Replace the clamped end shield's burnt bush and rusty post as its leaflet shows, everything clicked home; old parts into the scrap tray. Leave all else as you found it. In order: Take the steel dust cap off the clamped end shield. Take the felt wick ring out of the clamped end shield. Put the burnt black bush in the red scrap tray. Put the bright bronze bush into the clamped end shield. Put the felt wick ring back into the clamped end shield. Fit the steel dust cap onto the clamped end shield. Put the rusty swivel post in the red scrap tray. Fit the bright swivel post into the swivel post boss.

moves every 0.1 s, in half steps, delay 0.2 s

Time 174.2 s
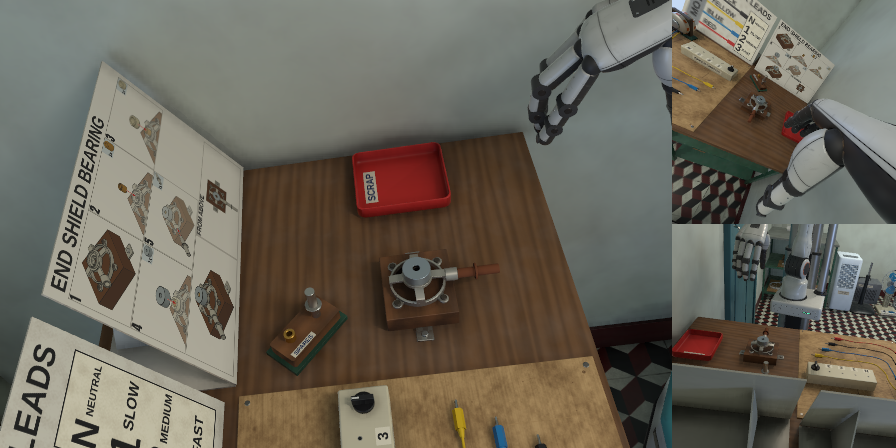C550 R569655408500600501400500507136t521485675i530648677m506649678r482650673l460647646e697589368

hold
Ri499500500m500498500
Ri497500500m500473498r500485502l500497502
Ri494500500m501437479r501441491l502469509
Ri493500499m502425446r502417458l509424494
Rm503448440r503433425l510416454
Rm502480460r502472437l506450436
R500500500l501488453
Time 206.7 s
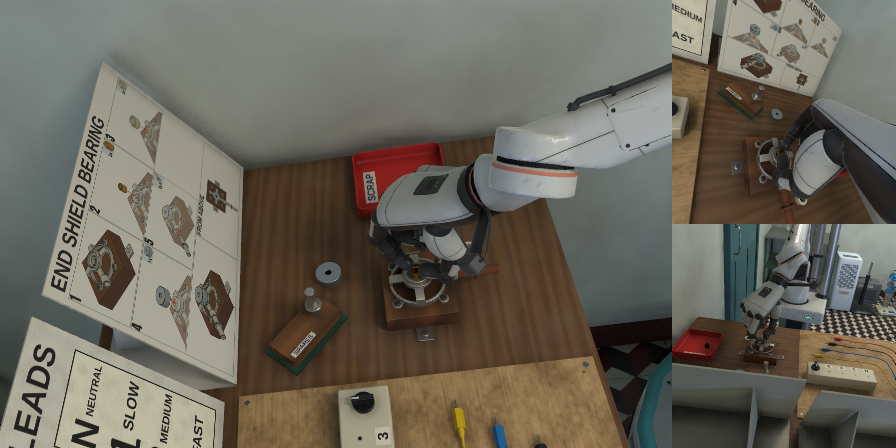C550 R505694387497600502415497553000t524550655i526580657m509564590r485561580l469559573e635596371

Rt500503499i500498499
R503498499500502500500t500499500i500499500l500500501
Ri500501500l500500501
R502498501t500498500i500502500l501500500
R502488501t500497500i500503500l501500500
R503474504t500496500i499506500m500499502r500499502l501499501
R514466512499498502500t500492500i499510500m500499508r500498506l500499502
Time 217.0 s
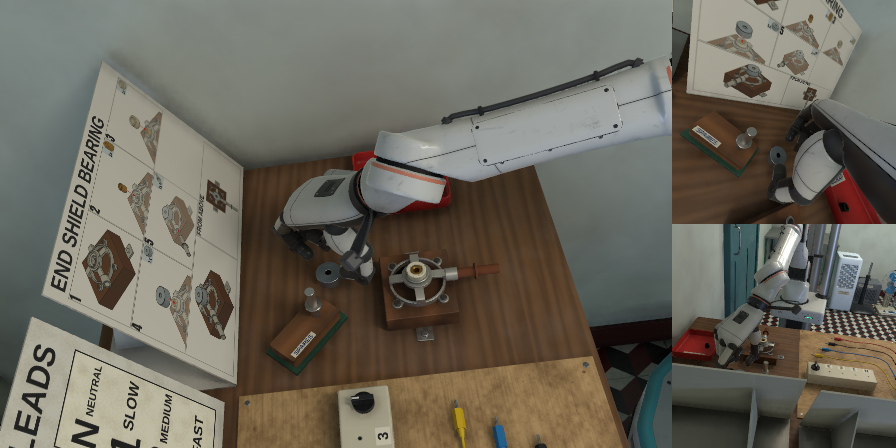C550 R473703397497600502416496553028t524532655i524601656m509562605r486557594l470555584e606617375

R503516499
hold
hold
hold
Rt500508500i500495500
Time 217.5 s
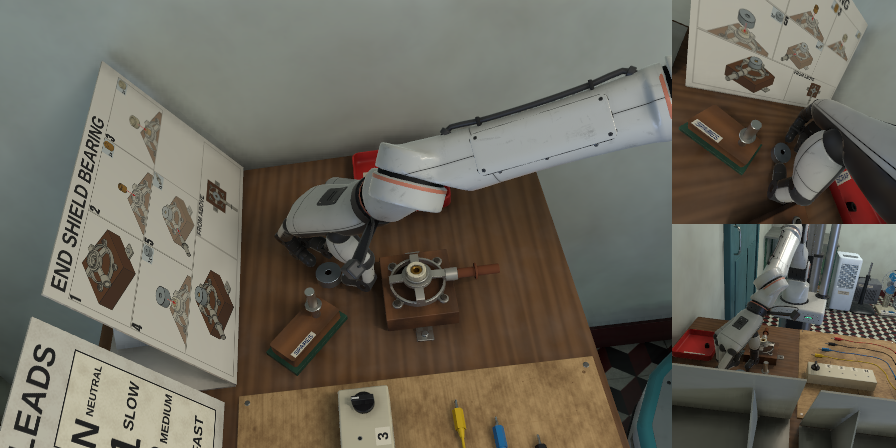C550 R473707397497600502416496553028t524532655i524601656m509562605r486557594l470555584e605618375

hold
Rt501506500i501495500
Ri501495500
Ri500495500
Rt500501500i500495500
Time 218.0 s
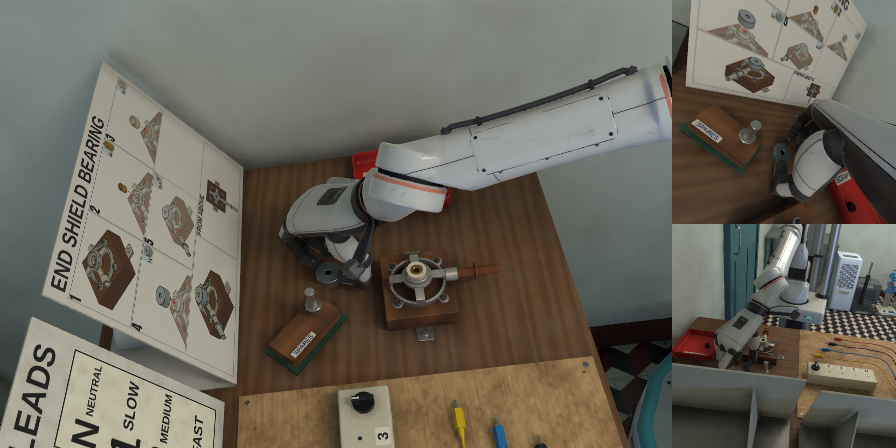C550 R472706397497600502416496553017t524540655i524594656m509562605r486557594l470555584e605618375

Rt500502500i501495500
Rt500502499i501497499r500500499
Rt501511496i502489495m500500497r500501496l500501497
Rt502519492i503482491m500499495r500500496l501500496
R502492501t502522490i503479489r500500496l501501496
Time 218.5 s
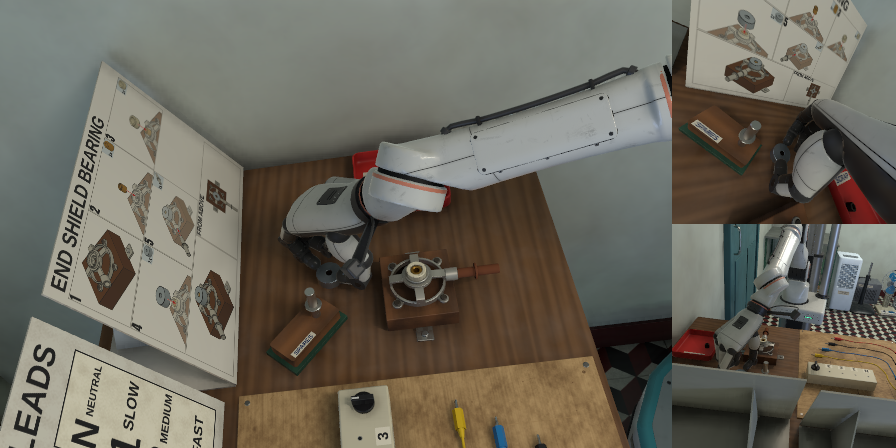C550 R472706397497600502416496553016t524540655i525591657m509562604r486557593l470556583e605618375

R502480501t502524490i504478489m500500495r500500496l501501496
R510464498m500500496r500500496
R522448493m500500496r500501496l500501497
R543436487m500500496r500501496l500501497
R568432479t503524489m500500496r500501496l500501497
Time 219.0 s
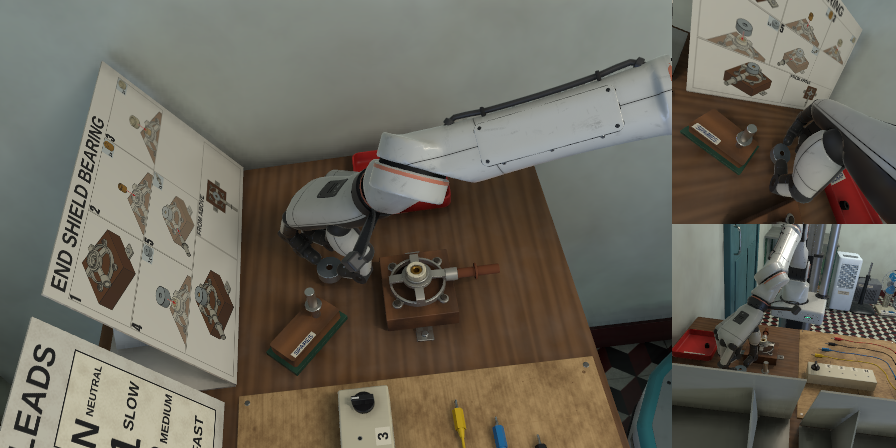C550 R474700397497600502416496553015t524540655i525591657m509561596r486557586l470557577e609615375

R588436472m500500496r499501496l500501497
R601444468t504524489m500501496l500501497
R597464470r499502498
R583488476m500502498r500502498
R559508484
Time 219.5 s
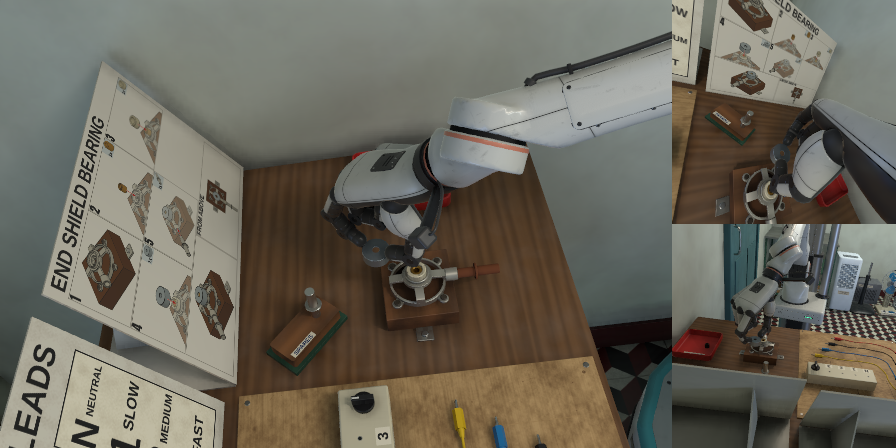C550 R494685390495600502416495553016t524540655i525591657m509562590r486559581l469559573e626601372

R532522490
R516524495
hold
R503502499499500497500
R502498501
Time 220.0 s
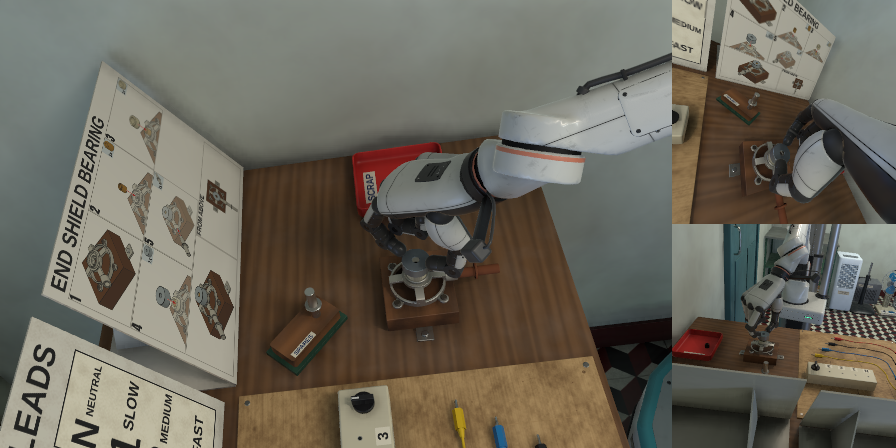C550 R505689387496600502416496553016t524540655i525591657m509564589r486560580l469559572e637595371

hold
R502498501498500499500
R501500503
R498502504499500497500
R499502502499500497500
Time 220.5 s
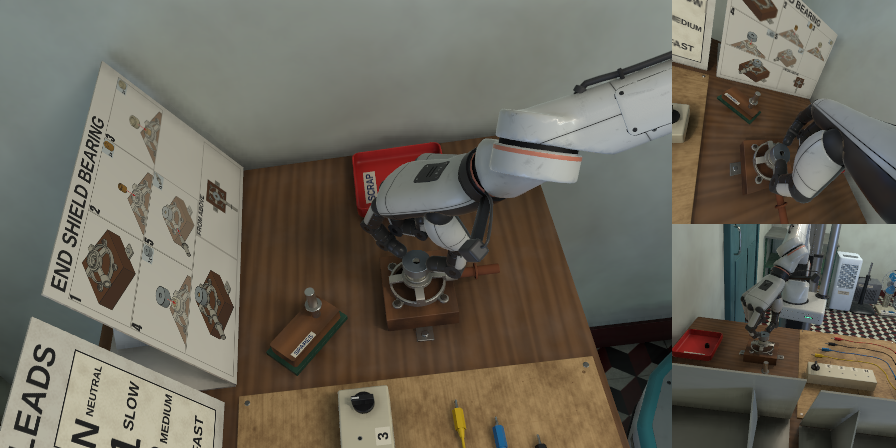C550 R505689387498600501415497553016t524540655i525591657m509564589r486560580l469559572e637596371

R502504501
R504508502
R502512501
R502512501
R503512499
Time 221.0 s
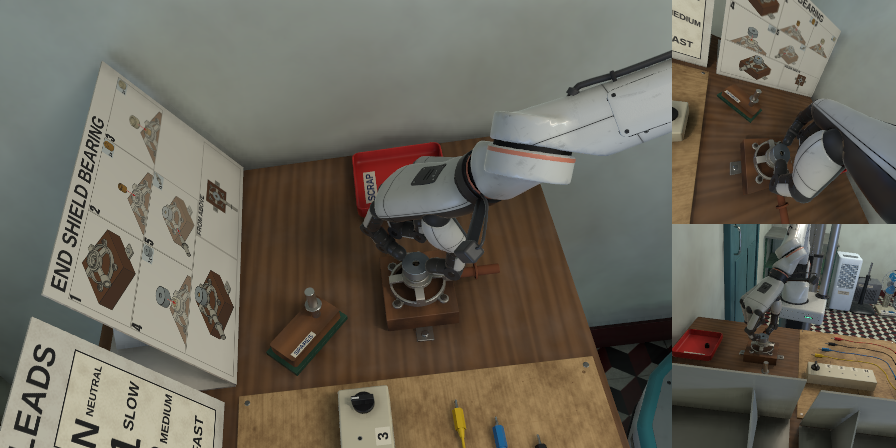C550 R505691387499600501416499554016t524540655i525591657m509564589r486560580l469559572e635596371

R503512499
R503512499
R502516501
R502518501
hold
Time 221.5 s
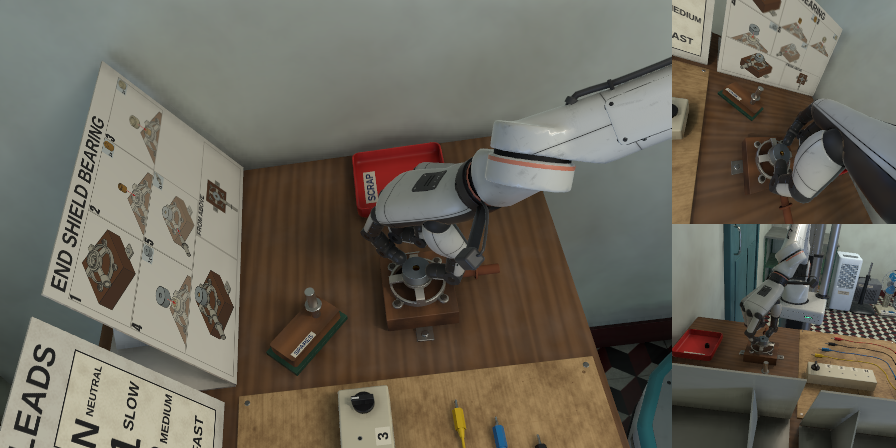C550 R505693387499600501415498553016t524540655i525591657m509564589r486560580l469559572e634596371

hold
R502510501
R502504501
R502498501
R502492501
hold
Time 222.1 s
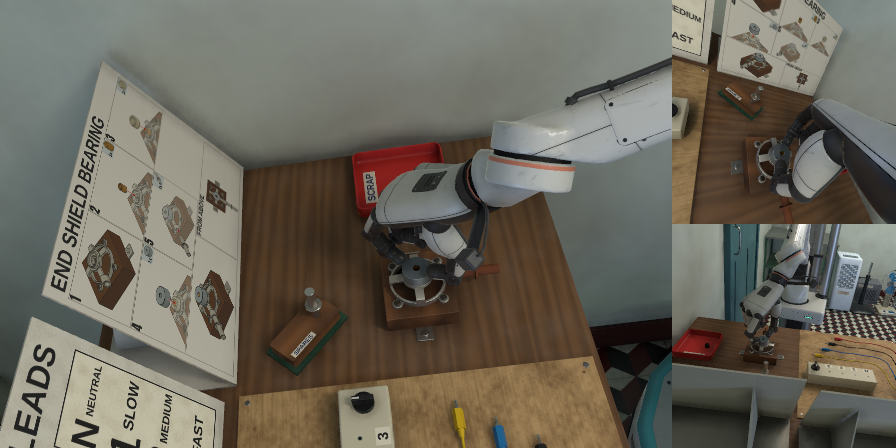C550 R505693387499600501415499553017t524540655i525591657m509564589r486560580l469559572e634597371

R502492501
Rt504524488r499501499
hold
Rt503519492i502484493r500501500
Rt501507498i500494498r501500500
Rt500499500i500501500
R502494501500502500500t500498500i500502500
R502492501t499497500i500503500
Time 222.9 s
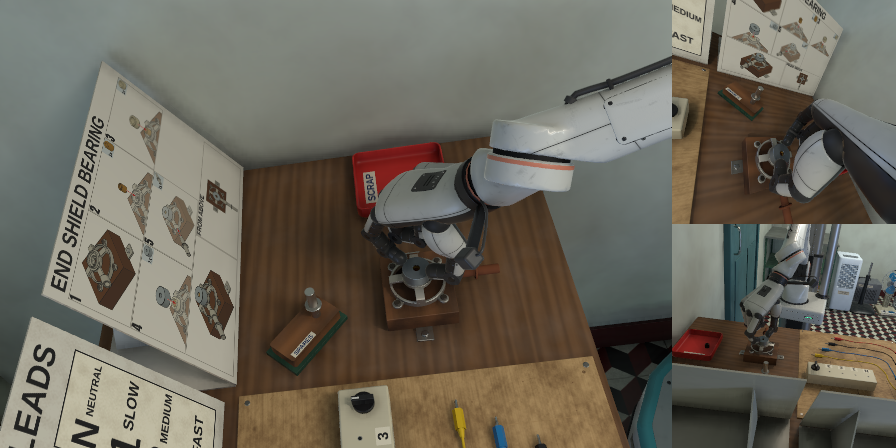C550 R505693387499600501415499553016t524540656i525591657m509564589r486561580l469559572e635596371

R503488499t499496500i499505500m500499503r499499502l500499502
R504478500t500499499m500499508r499500505
R515474501500510500500i499502499m500497510r500498505l501497507
R529480502500526500500m500499510r500498509l501498505
R538494500500544500500m500500507
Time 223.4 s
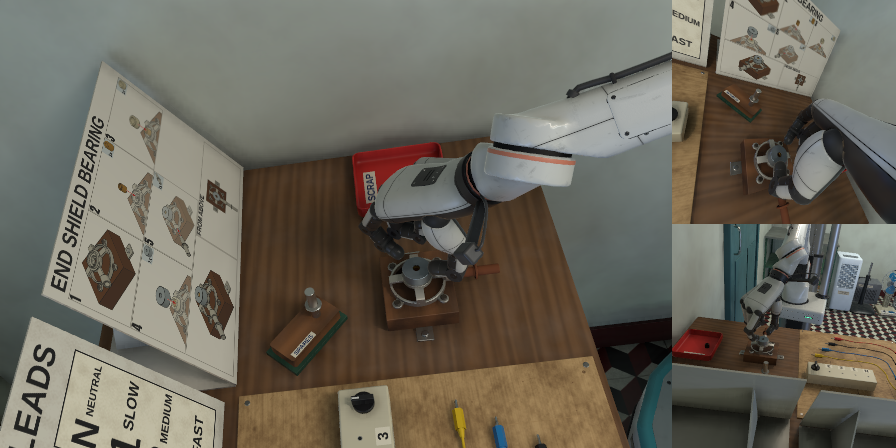C550 R505689387499600501416499555022t524536655i524596657m509562595r486560583l469558574e636596371

R543504500500560500500m500501505r500499507l501498504
R543510500503566499500r500500503
R540514501504566497500r500500502l500500502
R538520500504564497500l500501502
R536524501504562497500
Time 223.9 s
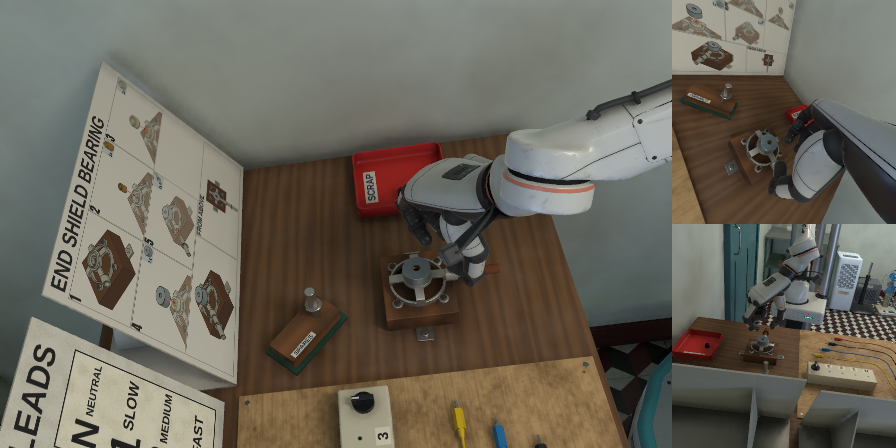C550 R515689387498600501452498588021t524537655i524596657m509562605r486557593l470554582e635596367

R531528501502548496500l501500502
R522528501502530496500
R513516500
R506506501
hold
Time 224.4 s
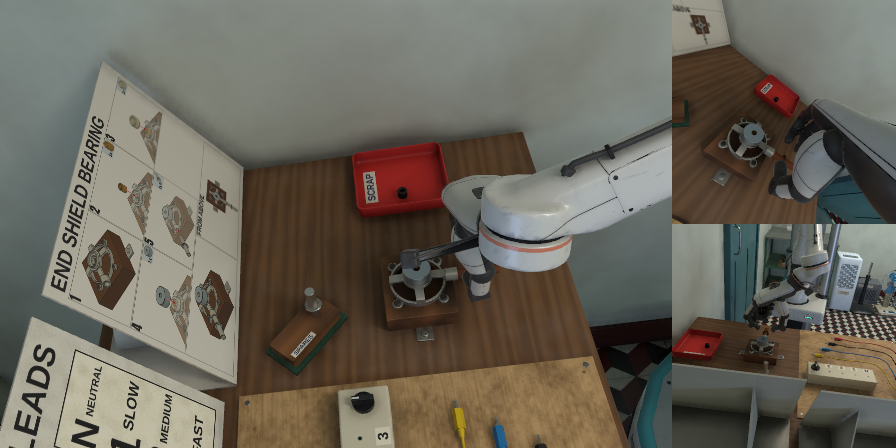C550 R523695387499600503492497600021t524537655i524596657m509562605r486557593l470555584e629600365

hold
R500504500t500503500i500497500
R501510498500502500500t501505500i501495500
R501514498
R500514500i500497500
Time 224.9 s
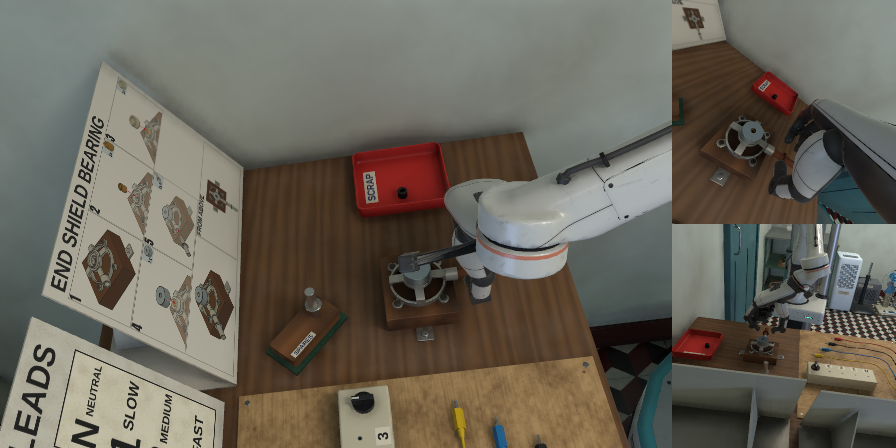C550 R523696387500600503493497600020t524537655i524596657m509562605r486557593l470555584e628600365

R502514501t500499500i500499500
R502516501t500501498i501496498m500500499r500500499l500501499
Rt500500499i500499500m500500501r500500501l500500501
R502502501t500503499i500497499m499500500r499500500l500501500
Rt499501501i499501501m500500501r500500501l500500501
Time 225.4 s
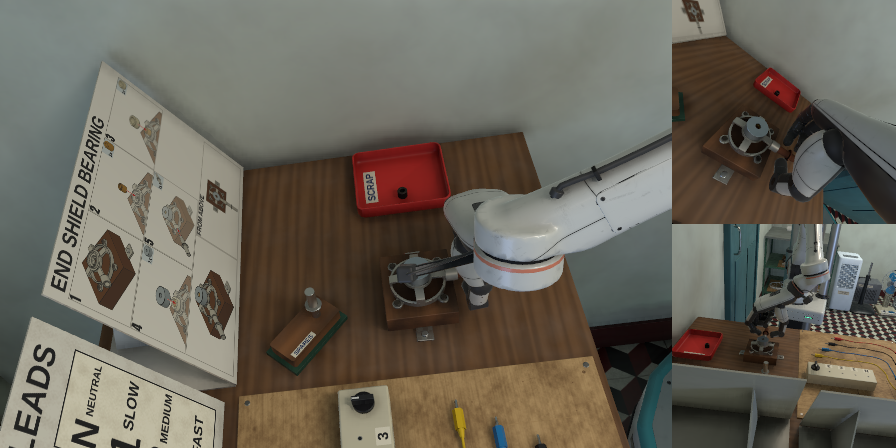C550 R523700387500600504494496600014t525541655i525590656m509562605r486557593l470555584e626601364

hold
Rt500501501i500498501
Rt500505500i500495500
Ri501495500
Rt500504500i501494500
Rt500503500i501495500
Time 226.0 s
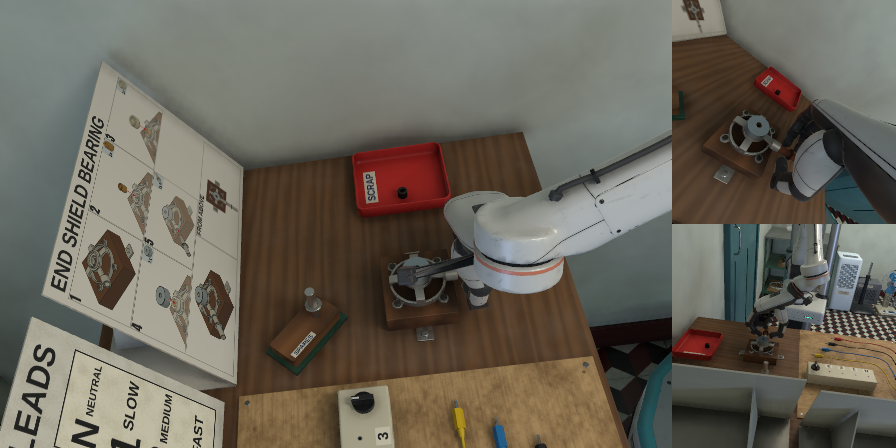C550 R523701387500600504494496600009t524545655i525588657m509562605r486557594l469555585e626601364

Ri500494500
Rt500503500i500500499
R503498499t500504500
Rt500504500
Rt501502498i501495498r500500499l501500499
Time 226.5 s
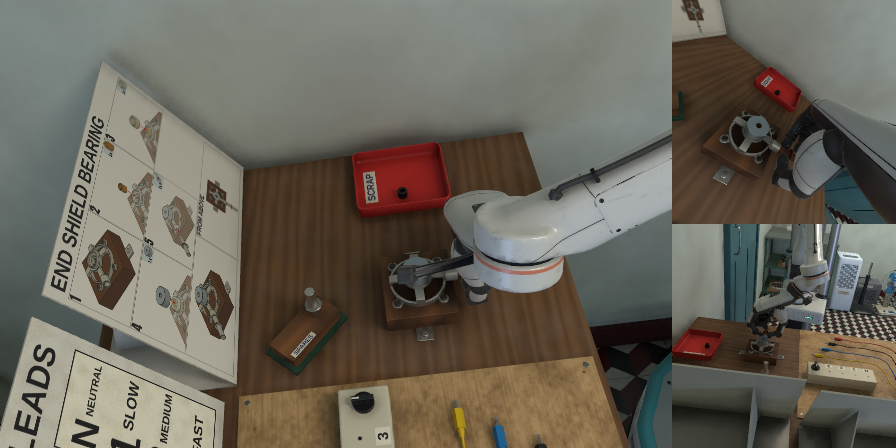C550 R523701387500600504494496600001t524550655i525582658m509562605r486557594l469555585e626601364

Rt501508495i502487494m500500496r500500496l501501497
Rt502515492i503482491m500499495l501501496
Rt502516491i503482490m500500495r500500496l501501496
R511498501t502517491i503482490m500500495r500500496l501501496
R520498501m500500496r500500496
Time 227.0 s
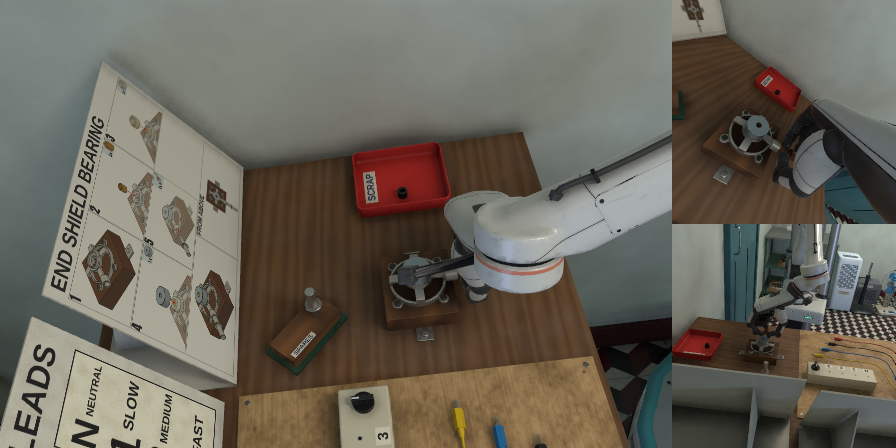C550 R523701387500600504494496600000t525553654i526581656m509562602r486557591l470556582e626601364

R527498501m500500496r500501496l500501497
R526496502m500500496r500501496l500500497
R524496502m500500496r499501496l500501497
R523496503m500500496r499501496l500501497
R528498506
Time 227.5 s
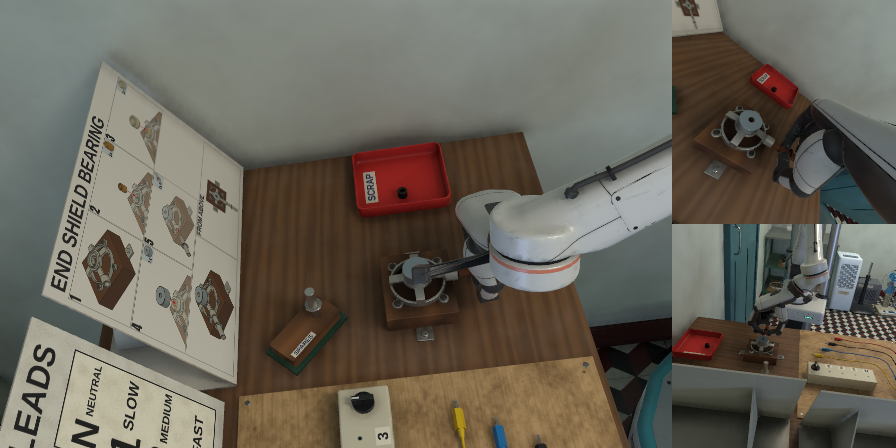C550 R527701387500600504494496600000t524553653i526580656m509562595r486558585l470558576e630599365

R533496511498498499500m500501497r500502497l500501498
R516490520498496499500
R495486531500494500500m500502498
R467482546501486498500
R444478559500476500500
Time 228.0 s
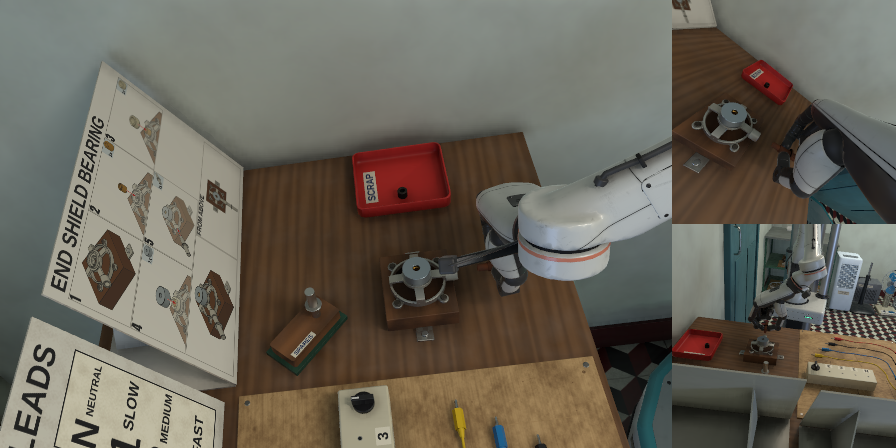C550 R533700389499600503492497600000t524553653i526580656m509563590r486560580l469559572e636596366

R430478572500466500500
R425480582499458502500
R425480594500452504500
R430482601500452504500
R442492605500454504500
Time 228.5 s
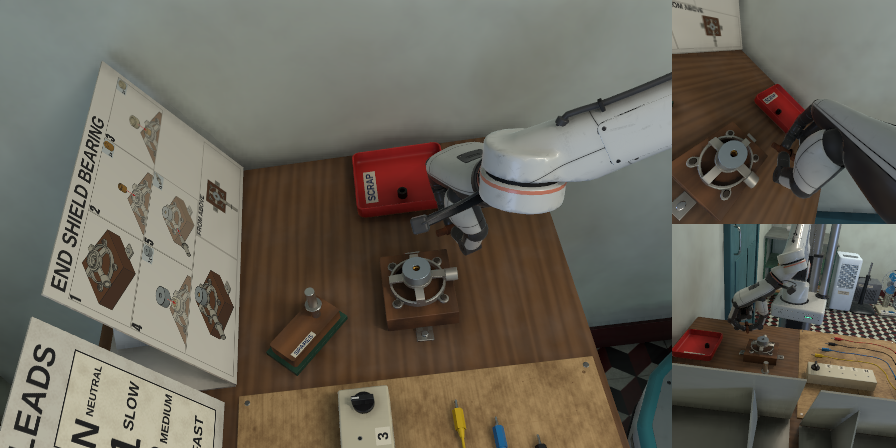C550 R518696406501600502467498594000t524553653i526580656m509564589r486560580l469559572e631598372

R453502609502454505500
R469520601501462507500
R482534585501474507500
R493546555502486505500
R499546527502494505500
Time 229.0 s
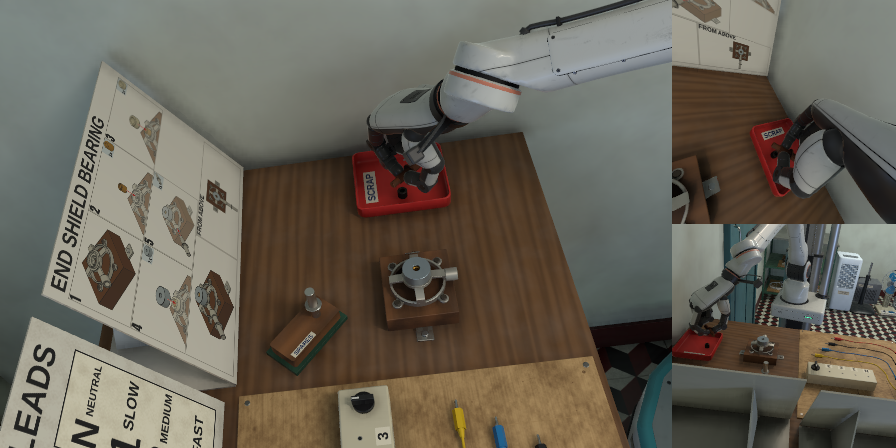C550 R503696434500600502431499572000t524553653i526580656m509564588r486560580l469559572e625603384

R502538510
R502522501
R503508499
R503502499
hold
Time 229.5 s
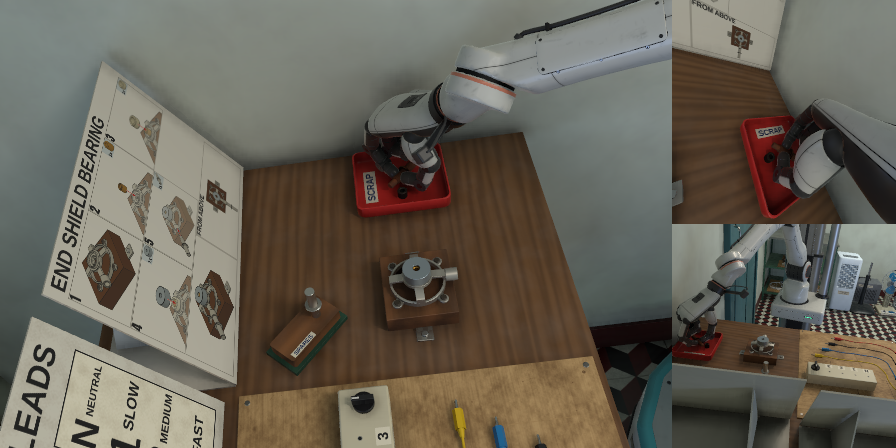C550 R502707442498600502426497567000t524553653i526580656m509564588r486560580l469559572e622606389

hold
Rt501508496i501491495
Rt500501500i500499500
Rt500499500i500501500
R503496499500502500500t500499500i500501500
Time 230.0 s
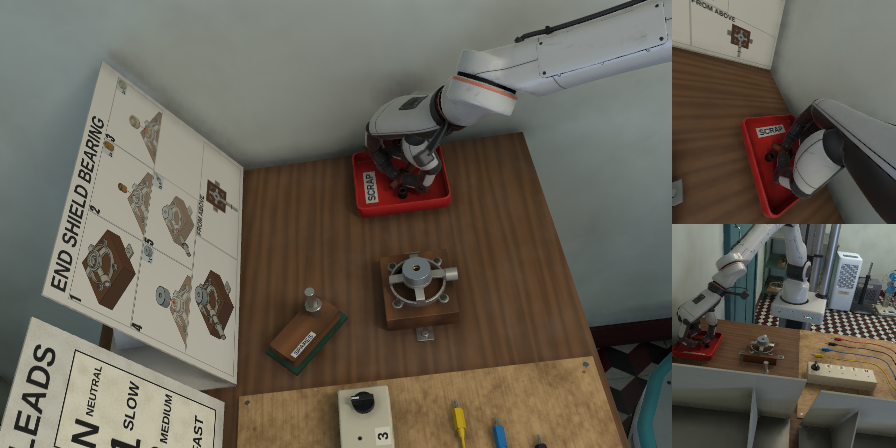C550 R502707442497600502426496567000t524552654i526581656m509564588r486560580l469559572e622606389

R503486499500500500500t500498499i500501499
R501474498t500498499i500502499
R500462496500498500500t500492500i499508500m500498506r500500504l501498504
R496458486501498498500t500493501m500497510r500498505l500498504
R487450464506494494500m500497511r500496506l501497508
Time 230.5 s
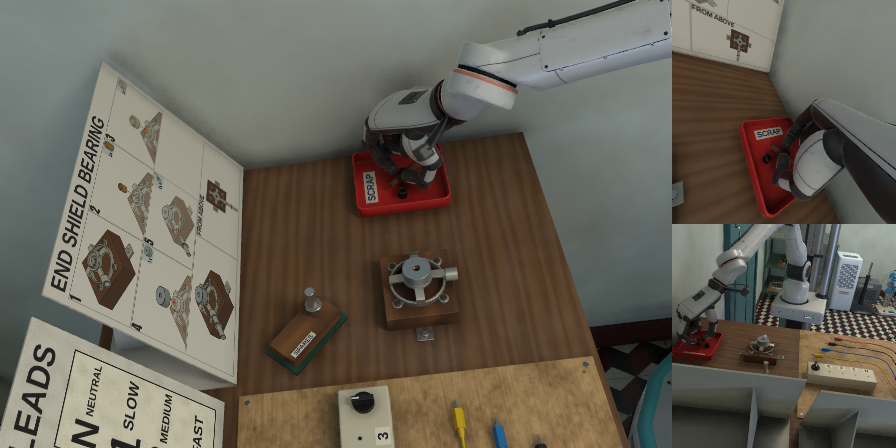C550 R502704442497600502426496567003t524549653i526584656m509564589r486560580l469559572e623605388

R477440438513486489500m499500509r500498507l500499505
R468440415523476483500m499501506r500499506l500500504
R462448401533468477500r500501505l500500502
R460460393541464474500m500501502r500500503l501500502
R459468390544462476500r500500503l501500502
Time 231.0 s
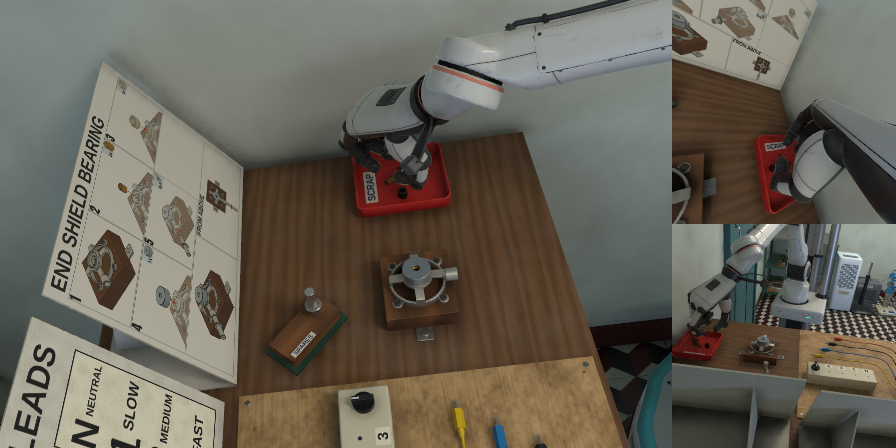C550 R497689427506599516417496556012t524543654i525591657m509561604r486557590l469557581e623604382

R459478390546460481500l501500502
R456484386547458484500m500500501l500499502
R458492387548460487500l500499501
R458502387548460491500
R458514392546462495500
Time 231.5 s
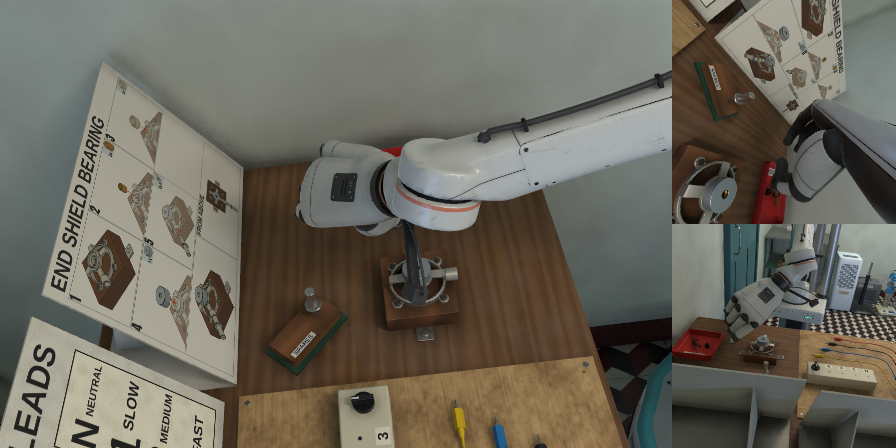C550 R485681399510581558402497521012t524543654i525591657m509562605r486557594l470556584e614609368

R457520398539468498500
R460530413529476502500
R467534439517486502500
R477534474506492501500
R486526501502496501500
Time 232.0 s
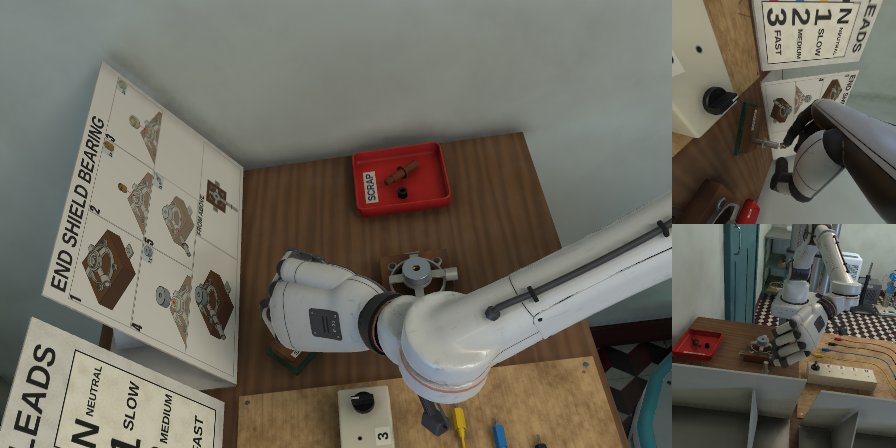C550 R472685374493555583400498493012t524543654i525591657m509562605r486557594l469555584e607619353

R494514511
hold
hold
hold
hold
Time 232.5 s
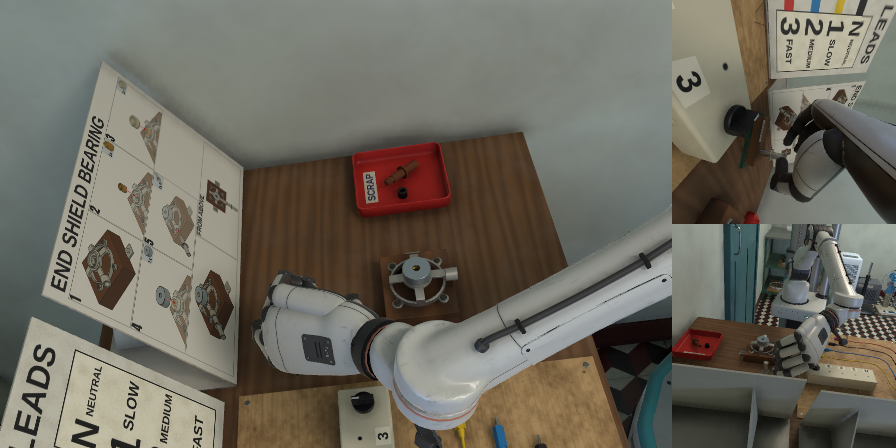C550 R469689373491553584400498491012t524543654i525591657m509562605r486557594l469555584e604624351

hold
hold
R503498504
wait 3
R500500509
R500504516
R499508522
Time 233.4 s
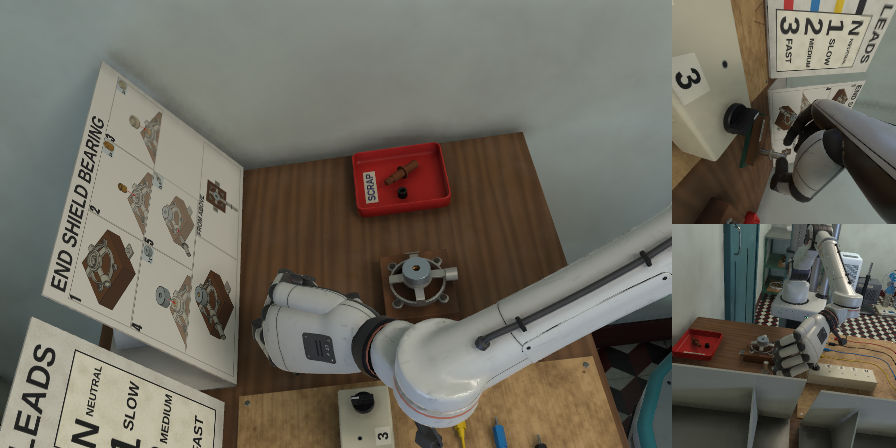C550 R469689373491553584400498490012t524543654i525591657m509562605r486557594l469555584e604623351

R500508521
R500510521
R500508521
R500504513
R501500507
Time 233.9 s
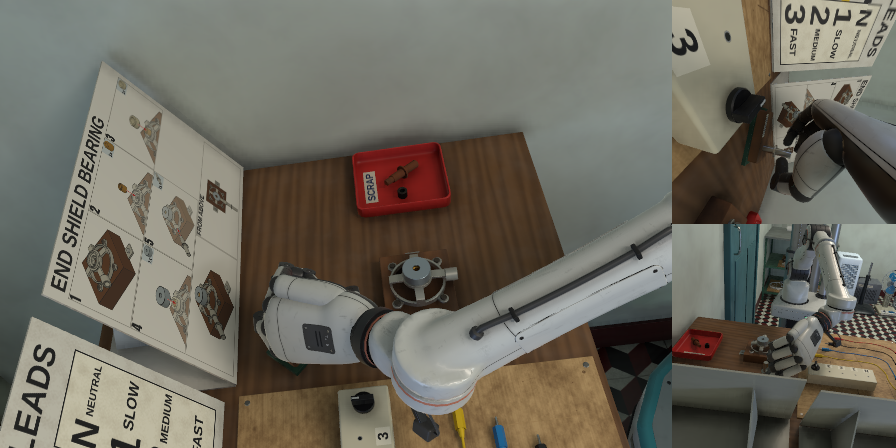C550 R469692378491553584400498491012t524543654i525591657m509562605r486557594l469555584e603623353

hold
hold
Rt500502500i500497500
Rt500505500i500495500
Ri500495500
Ri501495500
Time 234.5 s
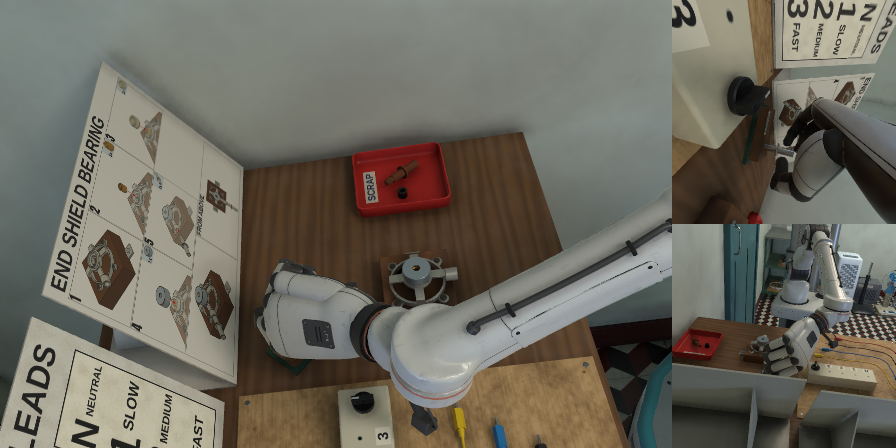C550 R468693379491553584400498490010t524544654i525590657m509562605r486557594l469555584e603623354

Rt501502500i501495500
Ri501495500
Rt500503500i500495500
Rt500503500i500498499
Rt500504500i500500499
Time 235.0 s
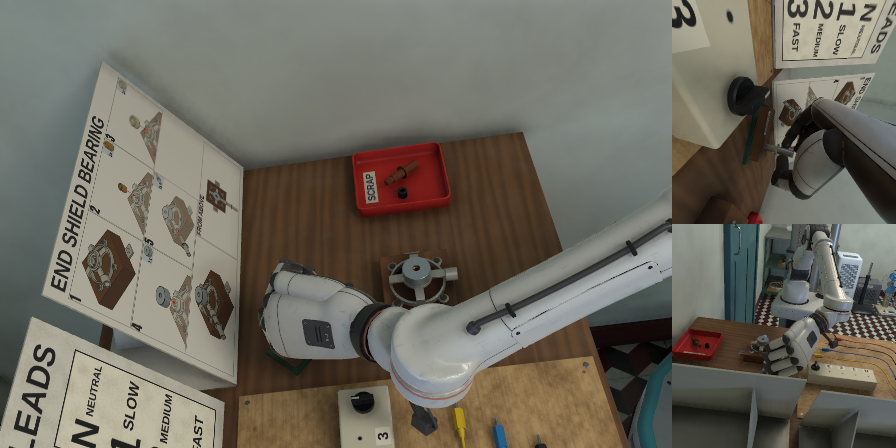C550 R468693379491553584400498490002t525549654i526582657m509562605r486557594l469555584e603623354

Rt501503498i501495497m500500499r500500499l501500499
Rt501507496i502490495m500500496r500500496l501501496
Rt501510494i502486493m500500495
R502496501t501510495i502488494m500500495r500500496l501501496
R502486501t501511495i502488494m500500495r500500496l501501497
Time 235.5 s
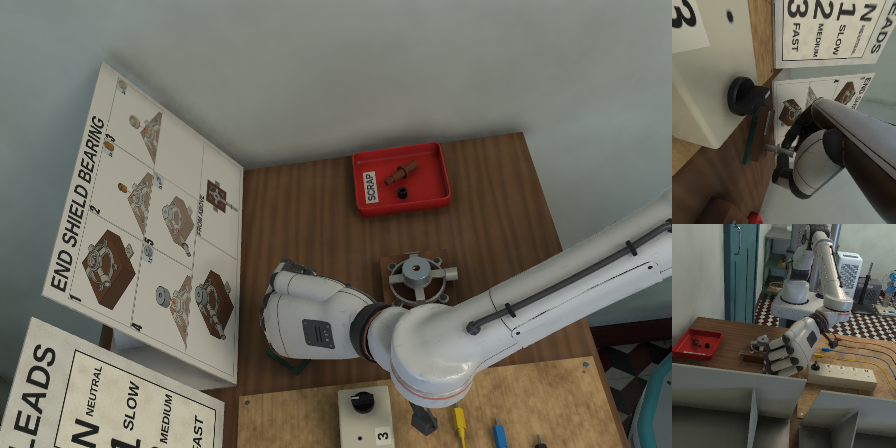C550 R468693379491553584400498490000t525551654i526580656m509562602r486557591l470556582e603623354

R502474501m500500496r500500496l501501497
R504464500m500500496r500501496l500501497
R511464497m500500496r499501496l500500497
R532464490493504505500m500500496r499501496l500501497
R556466484484510509500m500500496r499501496l500501497
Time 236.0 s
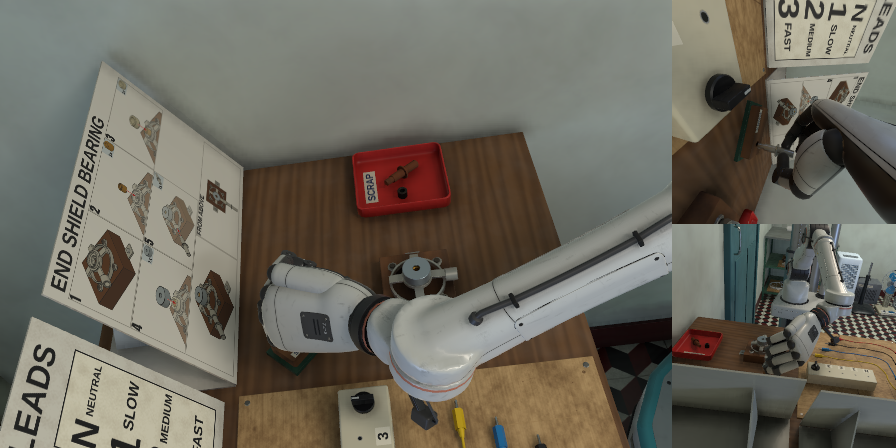C550 R469687379491553584400498490000t525551653i526580656m509562594r486557585l470558576e605621354

R573472482470520518500
R583484485460528524500m500502498r500502498l500501498
R579496492456532527500
R574502497453536529500
R570504501453536529500m500500499r499502499
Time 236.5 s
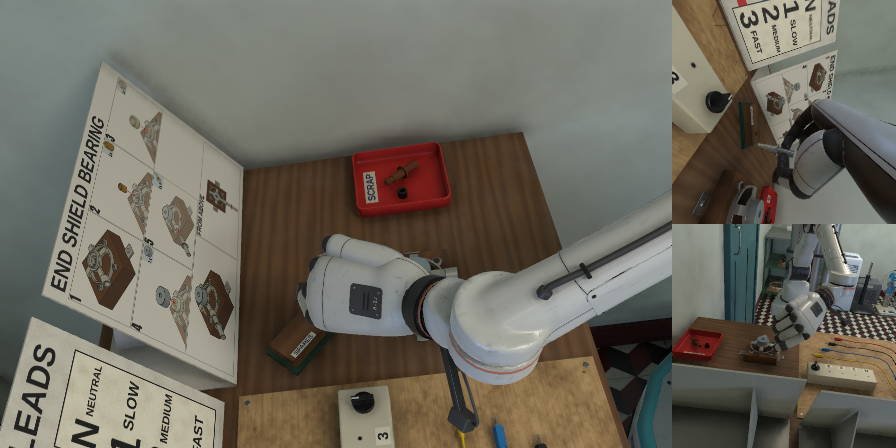C550 R487683374492573568403479512000t525551653i526580656m509564590r486559580l469560572e621606356

R570506505455538528500
R568508509456538527500
R568512509458540528500
R568512513458540528500
R569516514458542528500
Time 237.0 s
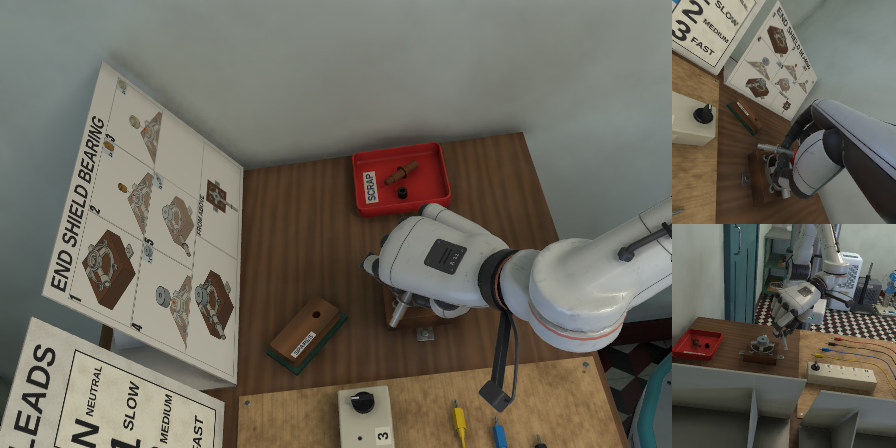C550 R503686372486591539420466549000t525551653i526580656m509564589r485561580l469560572e633598360

R567516520460542529500
R564520520461542527500
R563520522461544527500
R561522526464544526500
R564526534465544527500
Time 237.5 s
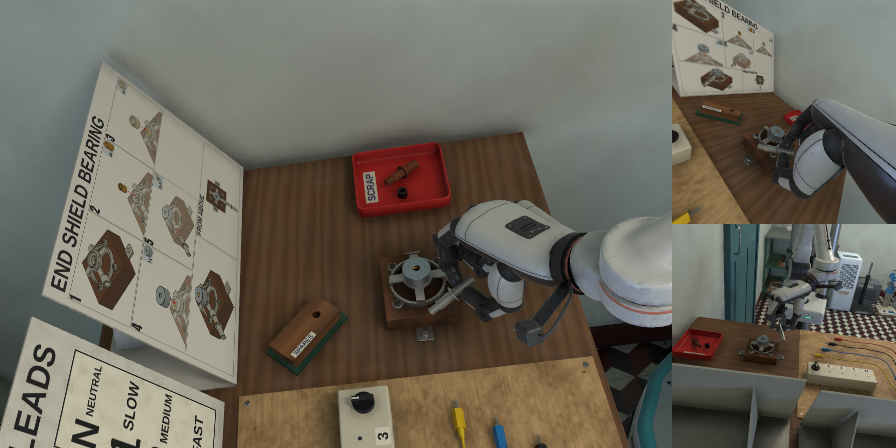C550 R520691375468594511455475585000t524551653i526580656m509564589r485561580l469560572e647592364

R564530541469542524500
R557530546474532518500
R540528544485520510500
R516520534493512505500
R494512520497506501500
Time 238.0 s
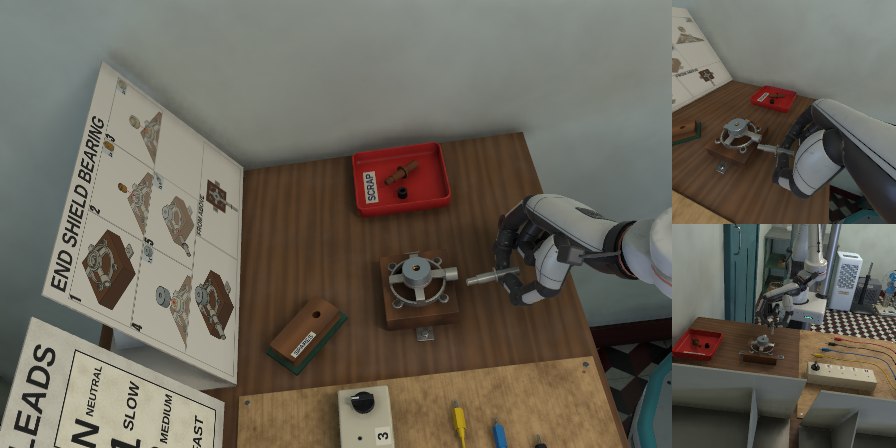C550 R535698384448585499491495599000t524552653i526580656m509564589r485561580l469560572e658589368

R491506509
hold
R502498501
hold
hold
hold
